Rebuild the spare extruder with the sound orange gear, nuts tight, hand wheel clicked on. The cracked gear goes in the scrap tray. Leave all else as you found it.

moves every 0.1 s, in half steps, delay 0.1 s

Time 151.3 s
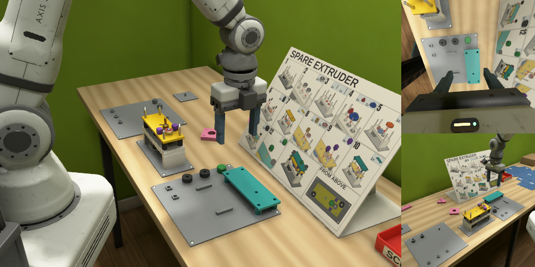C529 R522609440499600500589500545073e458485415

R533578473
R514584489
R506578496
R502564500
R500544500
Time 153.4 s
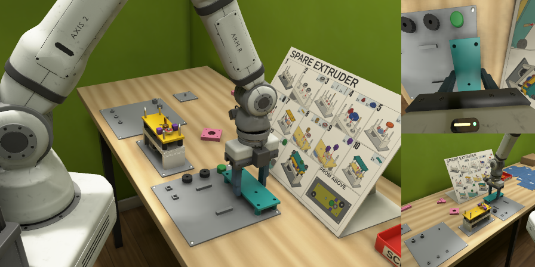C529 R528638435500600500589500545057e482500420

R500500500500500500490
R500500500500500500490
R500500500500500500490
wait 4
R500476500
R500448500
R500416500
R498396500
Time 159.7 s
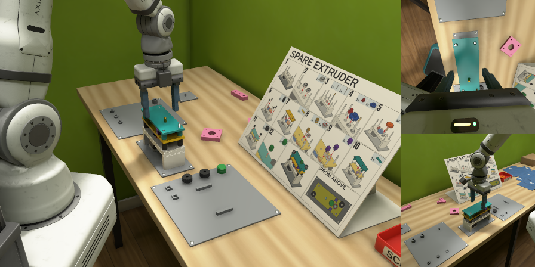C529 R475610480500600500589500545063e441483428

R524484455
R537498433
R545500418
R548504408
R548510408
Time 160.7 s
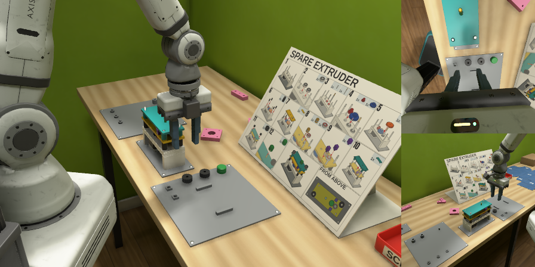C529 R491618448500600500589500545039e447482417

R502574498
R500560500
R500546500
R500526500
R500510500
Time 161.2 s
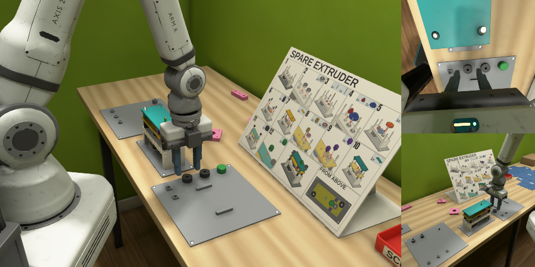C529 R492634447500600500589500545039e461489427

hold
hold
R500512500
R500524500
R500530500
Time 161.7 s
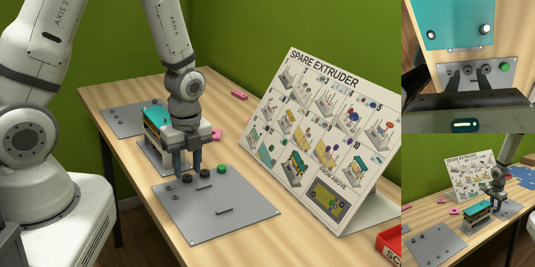C529 R492637447500600500589500545039e463490428

R500526500
hold
R500504500
hold
R500500500500500500480
hold
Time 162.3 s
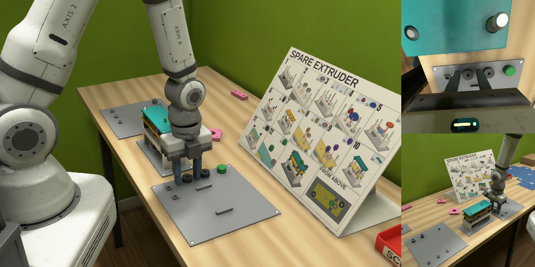C529 R492641447500600500589500545039e468494431

hold
hold
hold
hold
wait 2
R500476500
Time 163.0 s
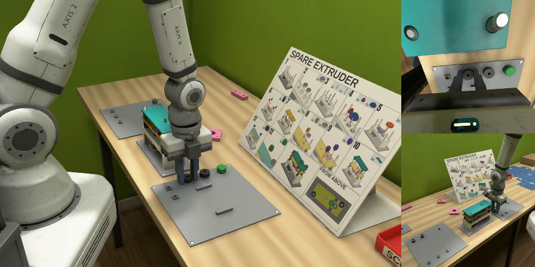C529 R492641447500600500589500545025e468494431

R500452500500498500500
R500430500500484500500
R500422500500470500500
R500418500500464500500
R496420502500464500500
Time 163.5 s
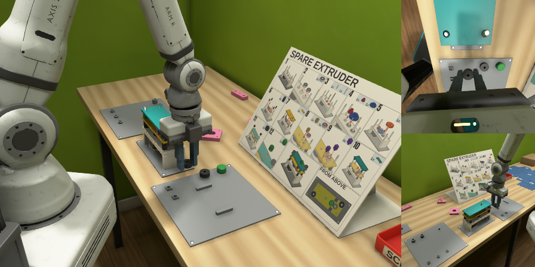C529 R492628447500600500584500555025e457486424

R490422512500462500500
R483428525500462500500
R474442543500462500500
R464460555500462502500
R457480564500462502500
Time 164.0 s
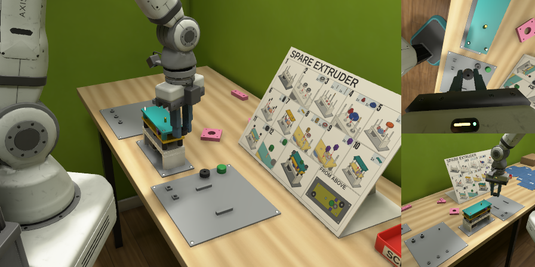C529 R488609452501600500561499579025e440480414

R455492568500464500500
R455498568500464500500
R455500568500462500500
R455502568502462502500
R453502568502462502500
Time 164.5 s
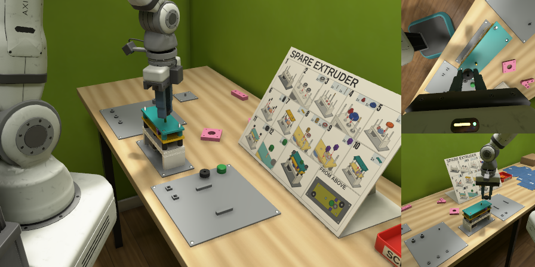C529 R477606470501600499531500595025e437480419

R455500568502462500500
R455500568500462500500
R457500564500466500500
R464504557500470500500
R477514535502478500500
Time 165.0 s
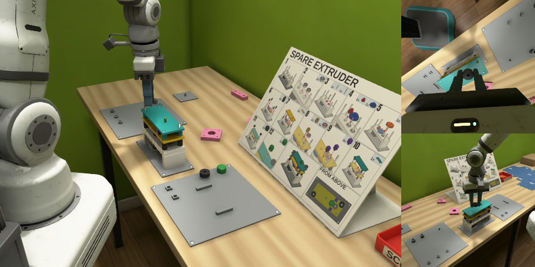C529 R466607487500600499497501600025e436482428

R487522518502484502500
R496516506
hold
R500500498
hold
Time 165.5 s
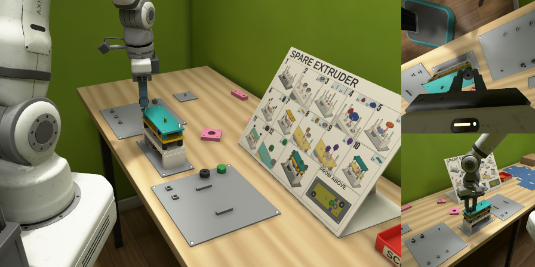C529 R462610492500600500485500599025e437484433

hold
hold
R500502500
R500506500
R500510500
R500510500
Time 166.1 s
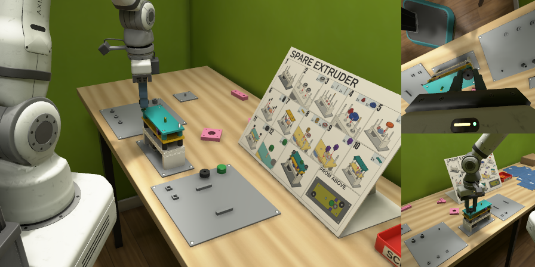C529 R462611492500600500485500599025e437484433

R500510500
R500510500
R500510500
hold
hold
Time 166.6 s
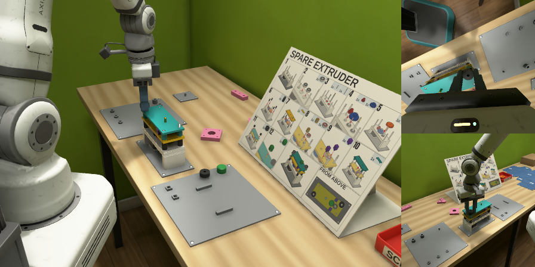C529 R463613492500600500485500599025e438485435

R498502500500542500500
R498502500500586500500
R498502500500608500500
R498502500500610502500
R498502500500610502500
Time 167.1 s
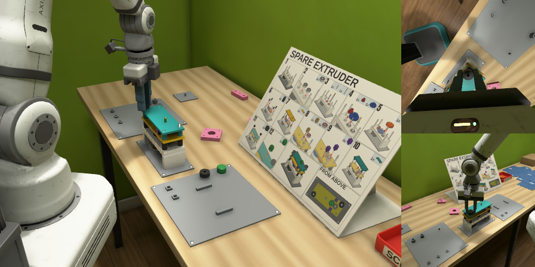C529 R463613492501600500542500591025e438485435

R498502500500610502500
R498502500500610502500
R500502500500610502500
R500502500500610502500
R498502500502610502500
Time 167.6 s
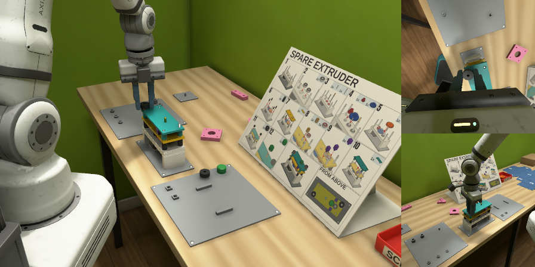C529 R463613492500600500599500516025e438485435

R500502500502610500500
R500502500500610502500
R498502500500610502500
R498502500500610502500
R498502500500610502500
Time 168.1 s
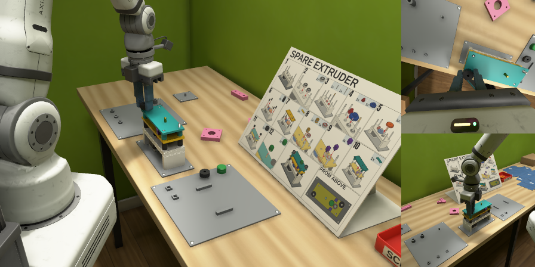C529 R463613492500600500569500427025e438485435

R498502500500610502500
R498502500502610500500
R498502500502610500500
R498502500502610502500
R498502500502610502500
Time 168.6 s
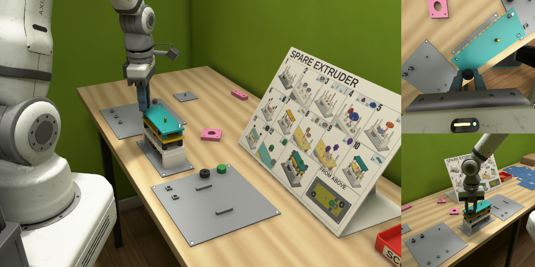C529 R463613492501600500478500402025e438485435

R498502500502610502500
R498502500500610502500
R498502500500610502500
R498502500500610500500
R498502500500610500500
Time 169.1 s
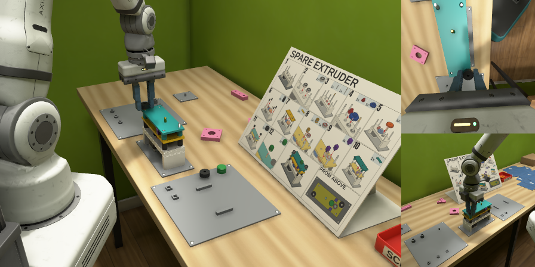C529 R463613492500600500407500463025e438485435

R498502500502602502500
R498502500502566500500
R498502500500526500500
hold
hold
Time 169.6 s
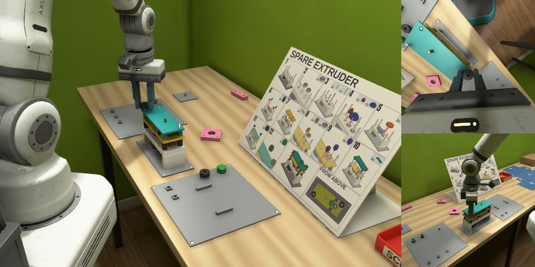C529 R463613492500600500402500521024e438485435

R500500500
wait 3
R500500500500500500510
R500500500500500500508
hold
hold
R500500500500498500500
R498500500500464500500
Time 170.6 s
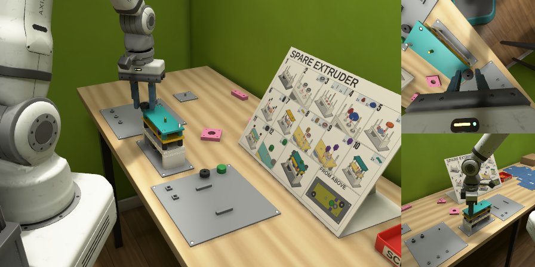C529 R463613492500600500402500521032e438485435

R498500500500418500500
R500500500500390500500
R500500500500384500500
R500500500500384500500
R500498500500384498500
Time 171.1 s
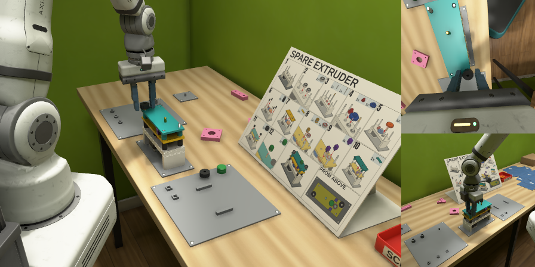C529 R463613492500600500411500454032e438485435

R500498500500384498500
R500498500500384498500
R500500500498384500500
R500500500498384500500
R500500500500384500500
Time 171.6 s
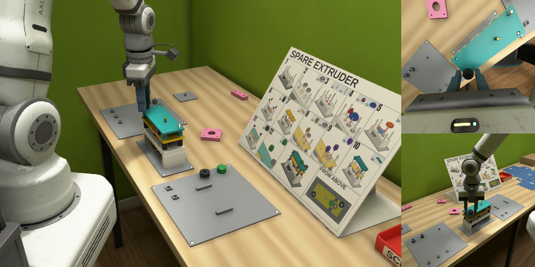C529 R463613492500600500495500400032e438485435

R500500500500384500500
R500498498500384498500
R500498500500384498500
R500498500500384500500
R500500500500384500500
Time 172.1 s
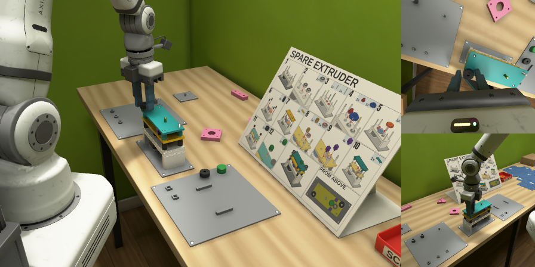C529 R462613492500600500584500446032e438485435

R500500500500384498500
R500500500500384498500
R500500500498384498500
R500500500498384500500
R500498500500384500500
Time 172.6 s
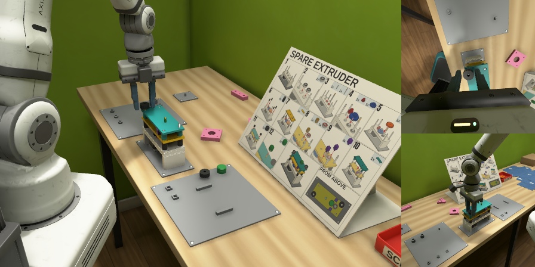C529 R463613492500600500589500545032e438485435

R500498498500384500500
R500500498500384498500
R500500500500384498500
R500498500500384500500
R500498500500384500500
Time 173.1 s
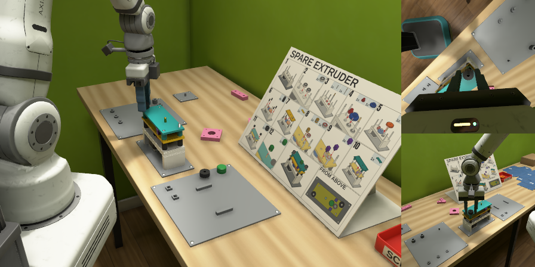C529 R462613492500600500506500600032e437485435

R500500500500384500500
R500500500500386498500
R500500500500420500500
R500500500500466500500
hold
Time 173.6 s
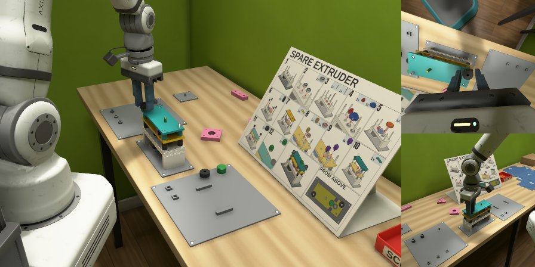C529 R462613492500600500422500562032e437485435

R500500500500500500487
hold
hold
hold
R500498500500504500500
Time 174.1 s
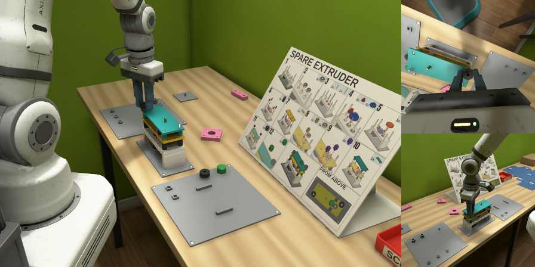C529 R463613492500600500420500560025e438485435

R500498500500538500494
R500498500500582500500
R500498500500608500500
R500498500502616500500
R500498500502616500500
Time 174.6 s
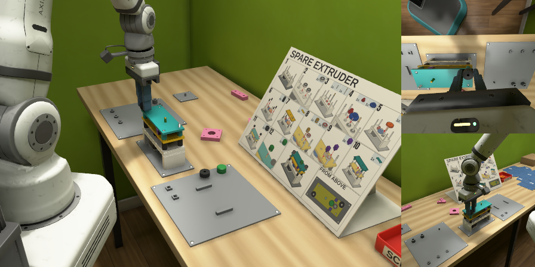C529 R463613492500600500457500590025e438485435

R500498500500616502500
R500498500500616502500
R500498500502616500500
R500498500500616500500
R500498500500616502500
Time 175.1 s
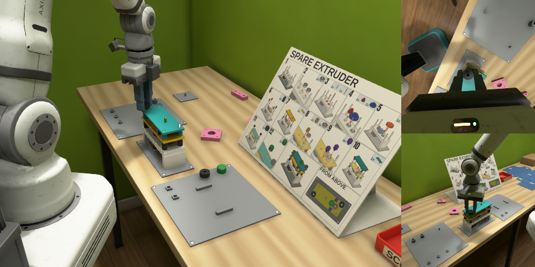C529 R463613492500600500556500583025e438485435

R498500500502616502500
R498500500502616500500
R498500500500618502500
R498498500500618502500
R498498500500616502500
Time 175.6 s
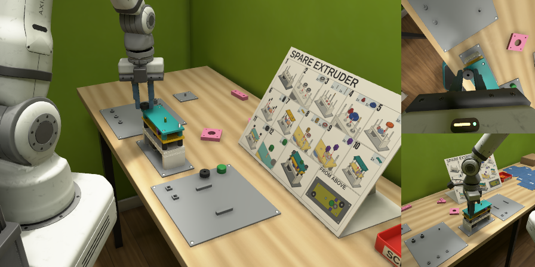C529 R463613492500600500600500493025e438485435

R498500500500616502500
R498500500500616502500
R498500500502616502500
R498500500502616502500
R498500500502616502500
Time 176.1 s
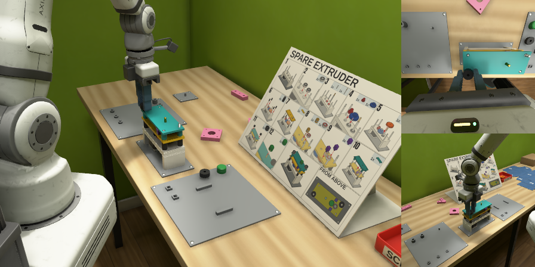C529 R463613492500600500544499410025e438485435

R498500500502616502500
R498500500502618502500
R498500500502618502500
R498500500500616500500
R498500502500616500500
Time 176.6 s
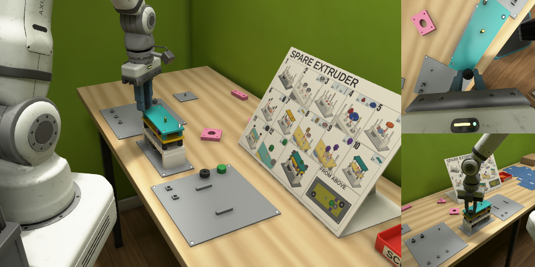C529 R463613492500600500444500417025e438485435

R498500502502616500500
R498500502502616502500
R498500502502614502500
R498500502500580500500
R498500502500534500500
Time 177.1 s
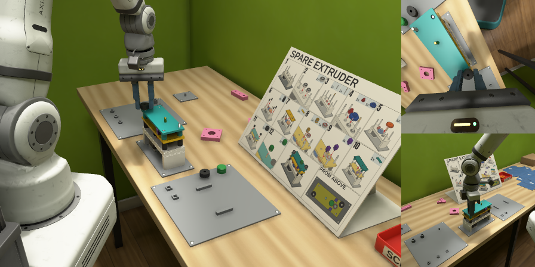C529 R463613492500600500400500506025e438485435

hold
hold
R500500500500500500500
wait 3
R500500500500500500510
R500500500500500500508
hold
